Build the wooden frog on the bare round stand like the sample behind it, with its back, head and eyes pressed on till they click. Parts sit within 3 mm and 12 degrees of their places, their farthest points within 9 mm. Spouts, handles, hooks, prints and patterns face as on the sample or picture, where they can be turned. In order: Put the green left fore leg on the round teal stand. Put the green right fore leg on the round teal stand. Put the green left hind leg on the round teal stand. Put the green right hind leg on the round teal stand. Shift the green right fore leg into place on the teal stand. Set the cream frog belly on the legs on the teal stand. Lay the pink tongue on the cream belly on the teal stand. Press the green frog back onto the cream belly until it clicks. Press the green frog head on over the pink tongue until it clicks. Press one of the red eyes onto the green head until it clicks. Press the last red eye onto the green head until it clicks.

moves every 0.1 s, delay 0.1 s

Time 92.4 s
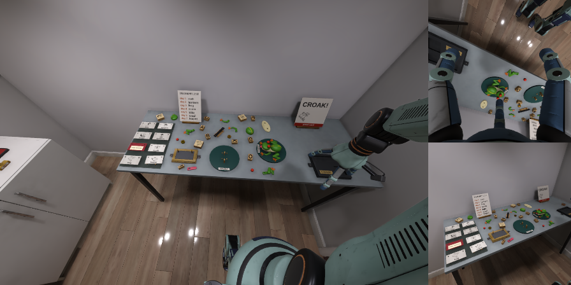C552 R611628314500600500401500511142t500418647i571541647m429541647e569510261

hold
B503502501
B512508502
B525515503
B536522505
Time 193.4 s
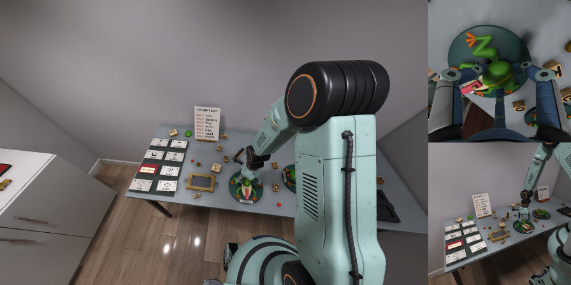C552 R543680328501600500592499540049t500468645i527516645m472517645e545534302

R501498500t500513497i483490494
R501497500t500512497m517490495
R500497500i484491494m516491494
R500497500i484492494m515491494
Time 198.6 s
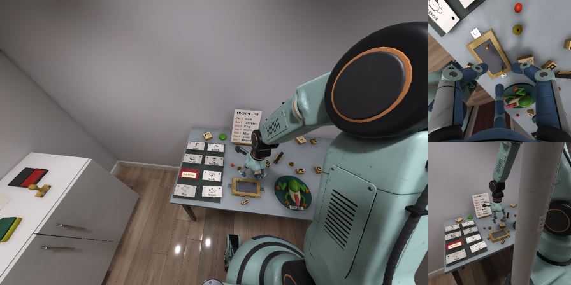C552 R543657327501600499592500540047t500469646i527516646m473516646e549519284

B500524500
B500521500
B500517500
B500512500
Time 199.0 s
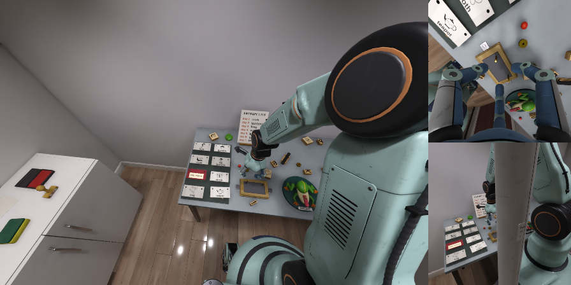C552 R543657327501600499592500540047t500469646i527516646m473516646e548519284

B500508500
B500504500
hold
hold
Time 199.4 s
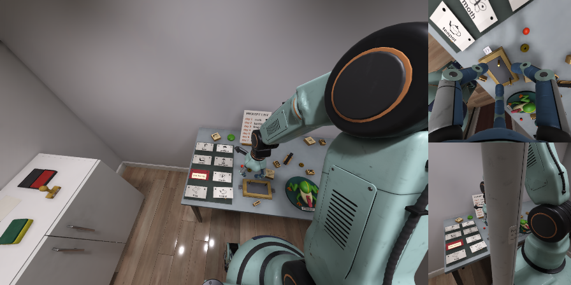C552 R543657327501600499592500540047t500469646i527516646m473516646e547519284

R499497510
R496496520
R492498532
R488500543501501500500
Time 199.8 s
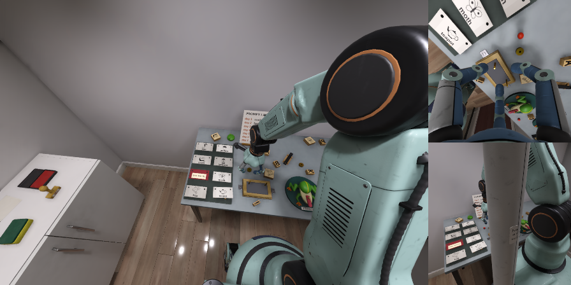C552 R542656333501600499592500540047t500469646i527516646m473516647e547520286

R486500553501502500500
R485500559500502500500
R485500562500502500500
R485500561501502500500
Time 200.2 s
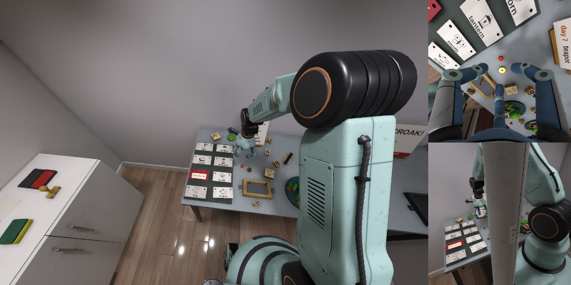C552 R536656357501600499593500537047t500469646i527516646m473516647e544529296

R484500561501502501500
R484500562501502501500
R485504562501502500500
R486510558502502500500
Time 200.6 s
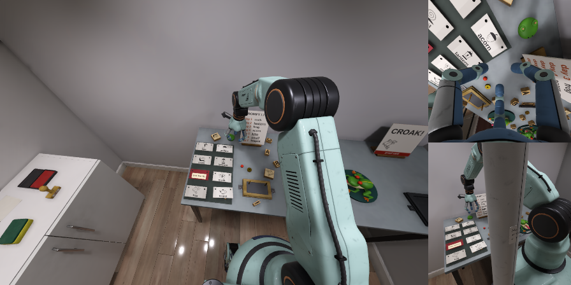C552 R529656384500600499594500535047t500469646i527516646m473516647e540545310

R488523546502502500500
R491533532501502501500
R495535518
R499532508
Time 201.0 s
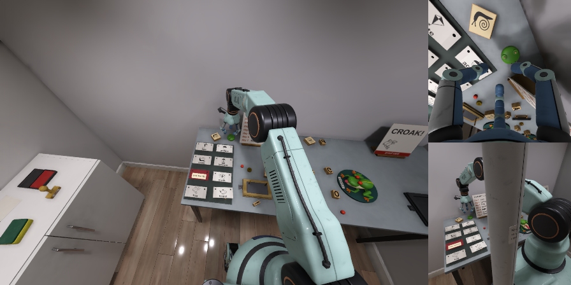C552 R524667402500600499595500532047t500469646i527516646m473516647e537570321

R500523503
R500514501
R500506500
hold
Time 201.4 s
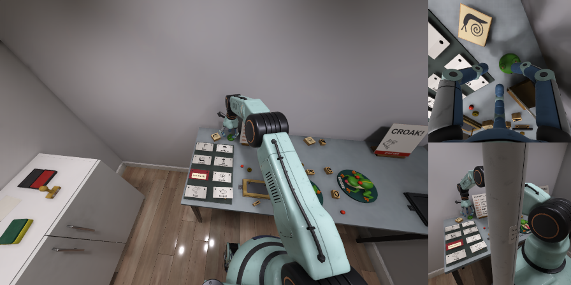C552 R524676403500600500595500532047t500469646i527516646m473516647e537579324

hold
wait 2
R500501500
R500503499
R500504498
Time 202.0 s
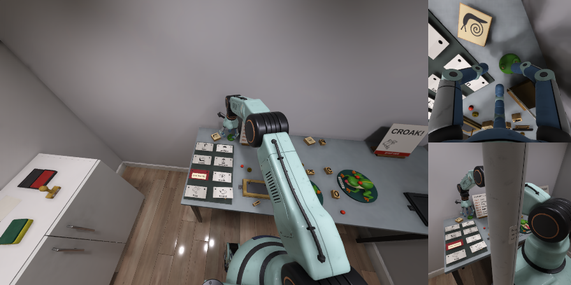C552 R524676403500600500595500532047t500469646i527516646m473516647e537579324

R500504498
hold
hold
Rt500503500i505503500m504498500
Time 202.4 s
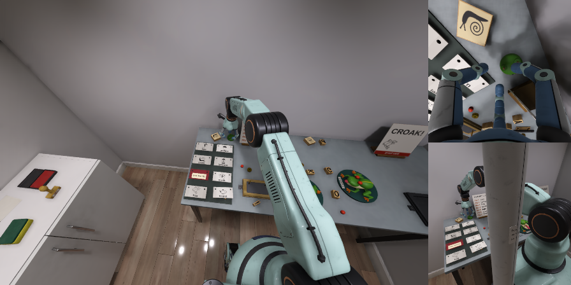C552 R524678403500600500595500532047t500469646i527516646m473516647e536579324

Rt500512501i516509502m507496501
Ri516509502m507496501
Rt500512500i517509501m508495500
Ri514508498m508495499
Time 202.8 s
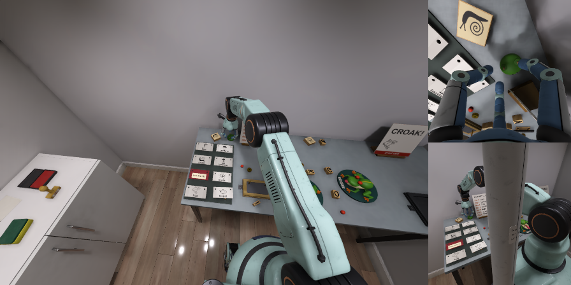C552 R524678403500600500595500532046t500479647i542524648m479512648e537579324

Ri511507498
hold
hold
hold
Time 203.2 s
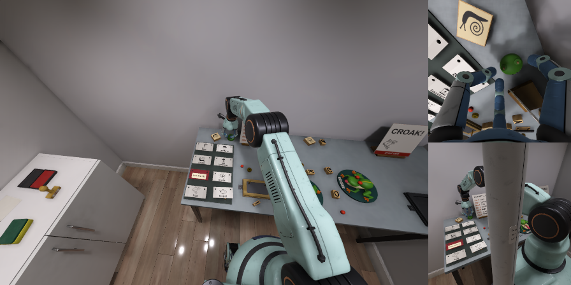C552 R524678403500600500595500532047t500485647i554531647m486508646e537579324

R502506499500501499500i501500500
R504513499500502499500
R504516500500502500500
R502514501
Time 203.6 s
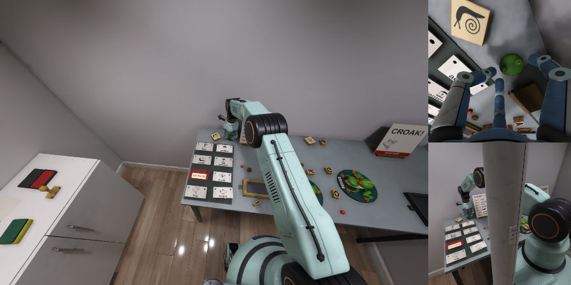C552 R525681402500600500595500530047t500485647i555532647m486508646e537580324

R501510500501501500500
R501507499
R500503500
hold
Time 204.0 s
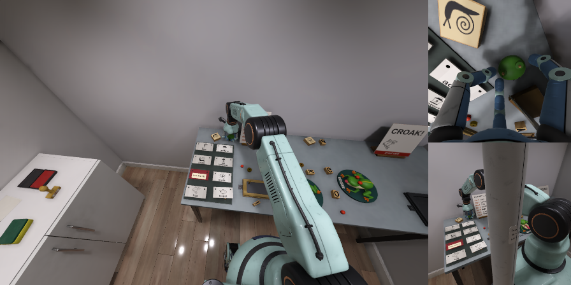C552 R526685402500600501596499529047t500485647i555532647m486508646e537583325

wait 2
Rt500505500i496498500m504498500
hold
Rt500505500i496498500m504498500
Rt500505500i496498500m504498500
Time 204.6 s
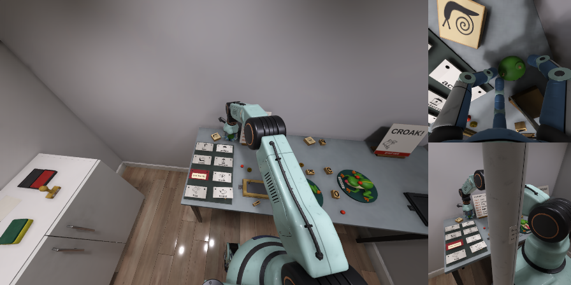C552 R526685402500600501596499529041t500488647i552530647m489506647e537583325

Rt500505500i496497500m504498500
Rt500505500i496497500m504497500
Ri496497500m505497500
Rt500503498i496498500m504498497
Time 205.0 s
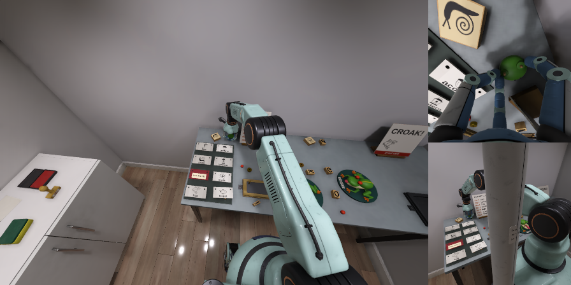C552 R526685402500600501596499529032t500493647i549528647m492505647e537583325

Rt500507496i490495500m509495494
Rt500511493i485492499m514492490
Rt500508496i489494500m510494494
Rt500507496
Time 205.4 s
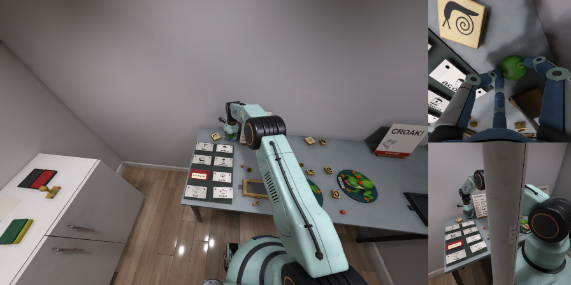C552 R526685402500600501596499529030t500495646i548527647m493504647e537583325

hold
hold
R500499500
R500497500
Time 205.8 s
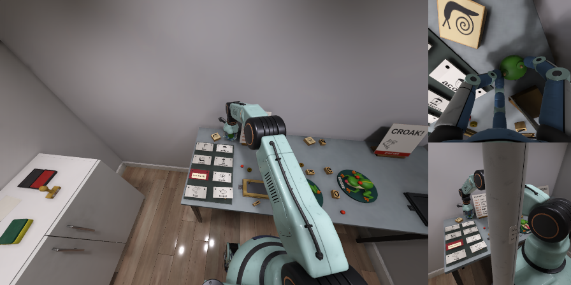C552 R526685402500600501596499529030t500495646i548527647m493504647e537583325

R500491500
R500483499m510494494
R500468496
R500455491
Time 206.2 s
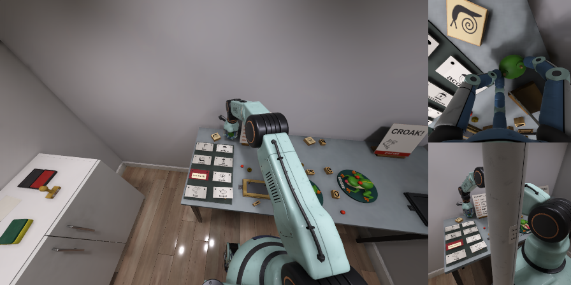C552 R526679402500600501596499529029t500495646i547527647m493504647e537580324

R499454475i489494499m510494493
R498460458499500500500
R501475445499501500500
R506491439499503500500t500508495i487493499m512493492
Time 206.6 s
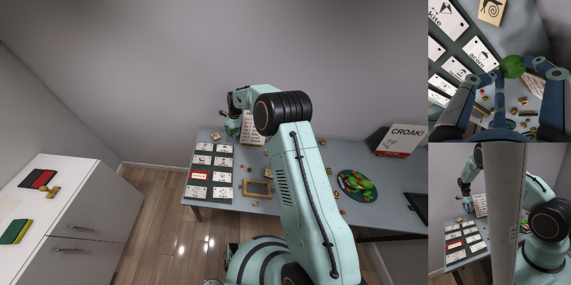C552 R525661389500600501596499529029t500495646i547527647m493504646e537557316

R517499441499510500500t500510495i486493499m513492492
R529500444499517500500i485492499m513492492
R538500450499522500500t500510495
R543500453498524500500t500510494
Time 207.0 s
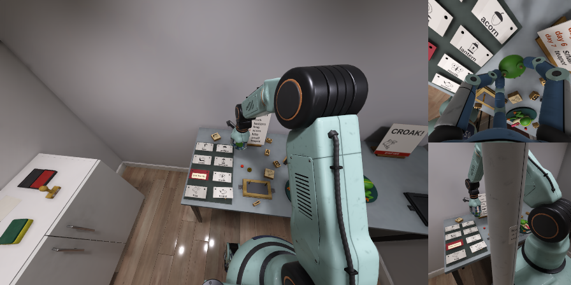C552 R534660363500600501599500511028t500495646i547527647m494504646e541537304

R545501458498524500500
R548501460499524500500
R550500462499524500500
R550500463499524499500
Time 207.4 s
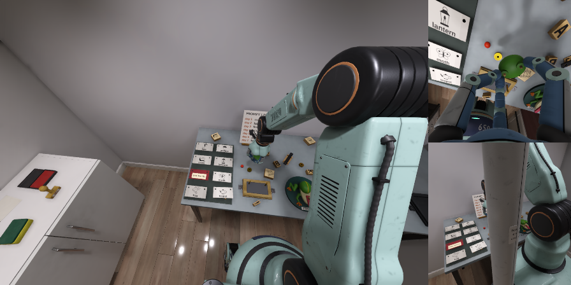C552 R555660345500600500597501474028t500495646i547527647m494504646e552527295

R551500464499524499500
R551500465499523500500
R551501465499523500500
R552501465499524499500
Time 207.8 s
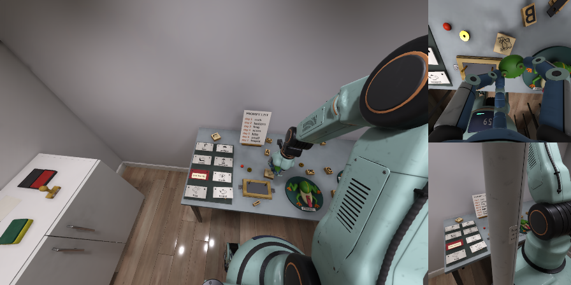C552 R577660329499600500581501441028t500495646i547527647m494504646e563523288

R552500465499524499500
R550501466499523500500
R548506469499522500500
R542512473499519499500
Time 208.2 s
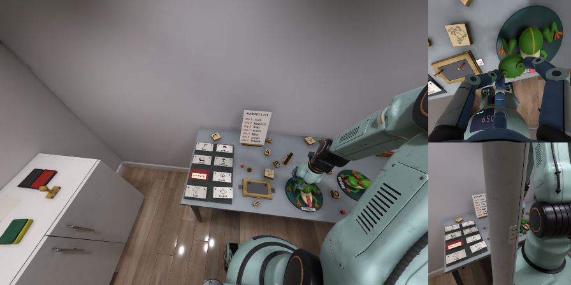C552 R599661313498600500555501417028t500495646i547527647m494504646e575521281

R529519482499513499500
R516524490499507499500
R507522496
R503515499t500508495i488493499m511493493
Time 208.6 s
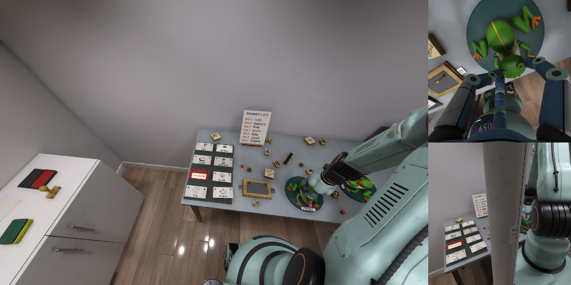C552 R609669306498600499540499408028t500495646i547527647m494504646e586526282

R500508500500500500500t500507496i490494499m509494494
Rt500507497i490495500
hold
hold
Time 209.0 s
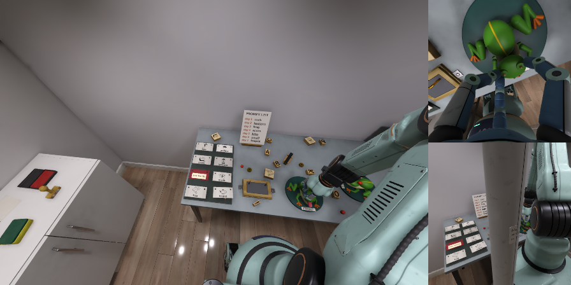C552 R610672306499600499540499408029t500495646i547527647m494504646e588528284

Rt500507496
hold
R500498501i491494499
hold
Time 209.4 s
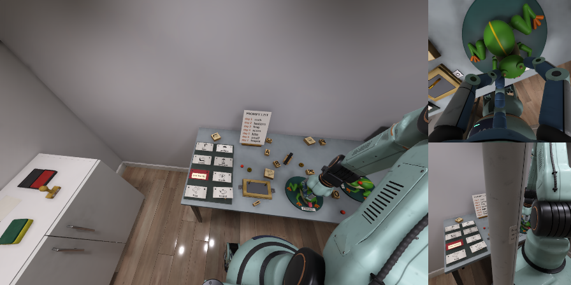C552 R610672306499600499540499408029t500495646i547527647m494504646e588528284

R500499500
hold
hold
R501501500494501501500i490495500
R501502499488501501500
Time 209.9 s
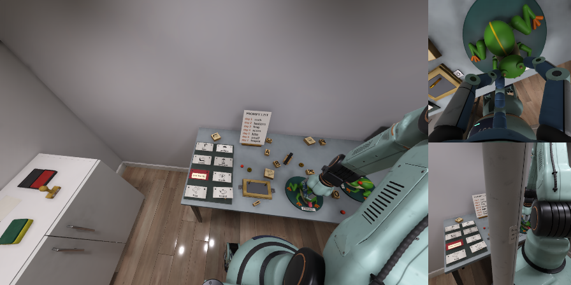C552 R610672306499600499540499408029t500495646i547527646m494504646e588528284

R501502499487501501500
R501502499490501501500
R501503499494500501500
R500504500
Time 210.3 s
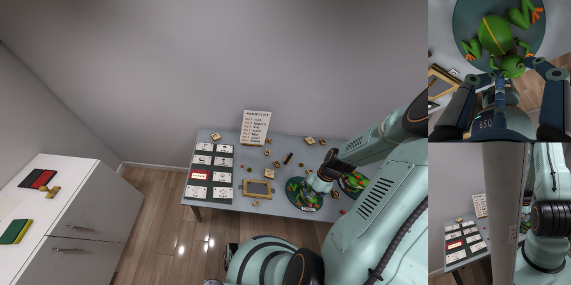C552 R610673305496598482539485409029t500495646i547527647m494504646e588532288

R500505500
R500505500
R500504500
R500504500t500508496i489492500m510493494
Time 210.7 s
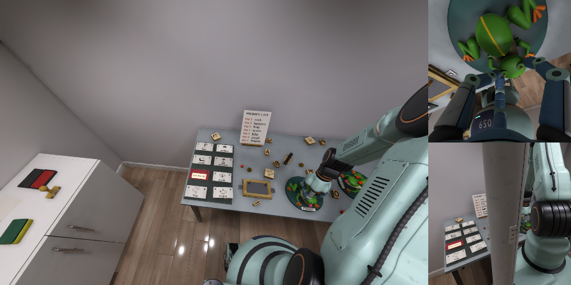C552 R610674305496598480539483409029t500495646i547528647m494504646e589534290

Rt500509495i488491499m512493493
R500503500t500510495i486490499m513492492
hold
hold
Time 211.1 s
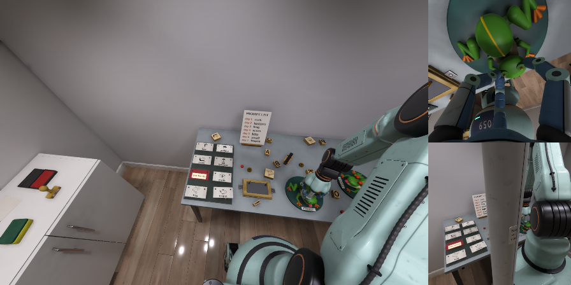C552 R610675305497598480539483409028t500495646i546527646m494504646e589534290

R500505500t500514491i479487497m519489487
R500507500t500516490i476485496m521487484
R500508500t500516490
R501509500i476484496
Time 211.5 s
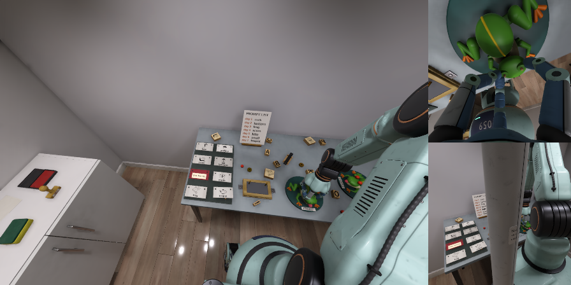C552 R610675305497598480539483409028t500496645i546528646m494504646e590534291

R501509500
Rt500516490i476485496
hold
R501507499
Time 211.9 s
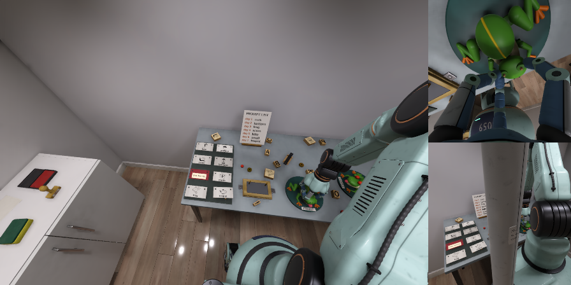C552 R610676305497598480539482410028t500495646i545527646m494504646e590535292

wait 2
R501508499
R501510499
hold
R501509499501500501500
hold
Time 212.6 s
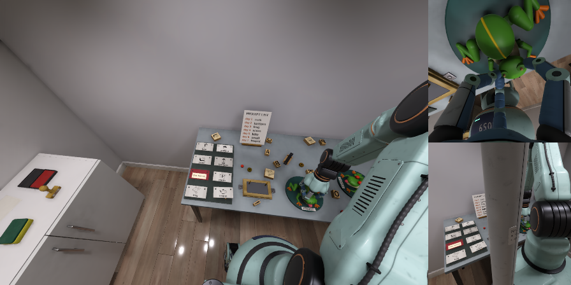C552 R610676305497598480539482410028t500495646i545527646m494504645e590535292

hold
R501505499501499501500i477486497m520488486
R501500499501498501500t500514491i480487497m519489487
R501498499501498502500t500513492i481488498m518490488
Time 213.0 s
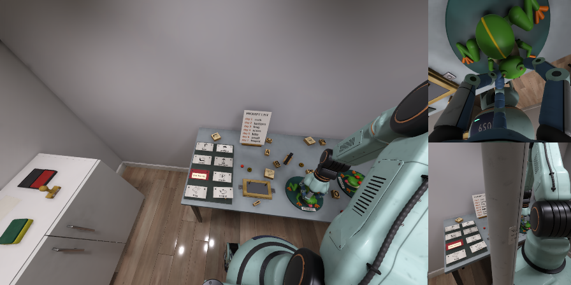C552 R610676305498598480540482410028t500495646i545527646m493504646e589535291

R500497499t500513493i482489498m517490489
R500497499500499500500t500513493i483490498m516491490
Rt500512493i483490498m515491490
Ri484491498
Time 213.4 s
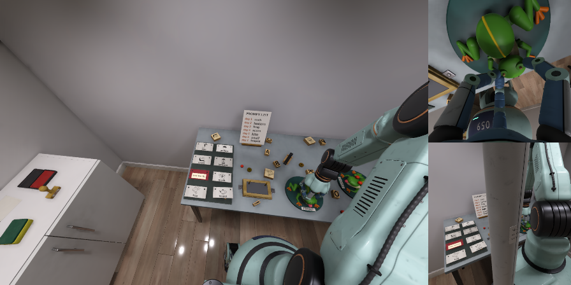C552 R610676305497598480542483411028t500494646i546526646m494503646e589534291

Rm514492490
Rt500509495i488493499m511494493
R500497500t500503499i496498500m504498498
Rt500499500i501501500m499500500
R500497500t500497500i502502500m497501500
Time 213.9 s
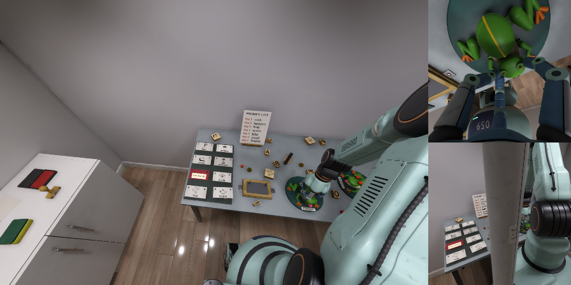C552 R610675305497598480542483411029t500493647i546527647m494504646e589534290

R500497499t500495500i504503500m496502500
R500494500t500480500i508505500m483510500
R500489500t500480500i504502500
R500482500i499499500
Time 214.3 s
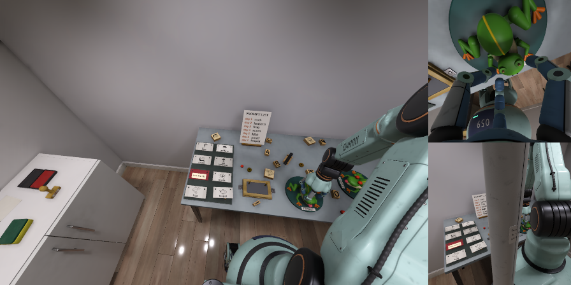C552 R610673305497598480542483411050t500480647i552531647m484509646e588533290

R500479499i494496500
R499486499i492495500
Ri492495500m499501500
Ri492495500
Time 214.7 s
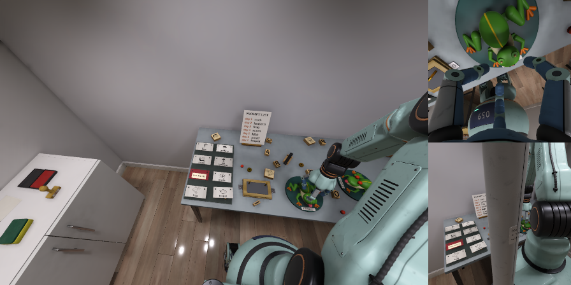C552 R610666305497598480542483411058t500471647i546527647m475514646e586528286

Ri492495500
Ri491495500
Ri491495500
Ri491495500
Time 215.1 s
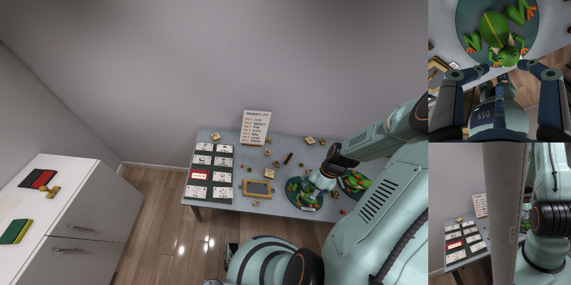C552 R610666305497598480542483411051t500471647i536521647m475515646e585528285

Rt500503500i497498500m502499500
R499495501i491495500
R496488503501499500500t500506499i493496498m507495498
R484486510501496500500t500501500i498499500m501499500
